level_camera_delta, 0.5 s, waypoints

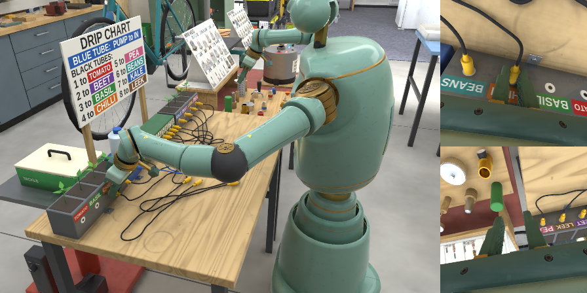R 86 536 1578, -40 91 12, -30 -1 -95, 30. L -329 640 870, -42 90 13, -29 1 -96, 13. Base. Camera 692, -1 49 87, 100 2 0

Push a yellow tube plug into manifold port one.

R500500500 L502495501500501500515 B500500500
